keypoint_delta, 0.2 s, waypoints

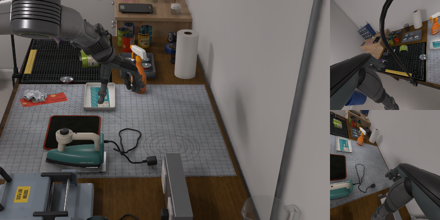R -118 758 1457, 0 100 -1, 64 1 77, 114, tips 18 -13 147, 25 124 148, 5 125 149, -15 125 145, -33 123 122. L -791 724 2286, 0 100 0, -64 0 -77, 114, tips 18 13 147, 25 -124 148, 5 -124 149, -15 -125 145, -33 -123 122. Camera 1892, 3 49 87, 100 -5 0

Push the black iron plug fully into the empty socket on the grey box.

R500470499500501502500499502 L500470500500500500500500500
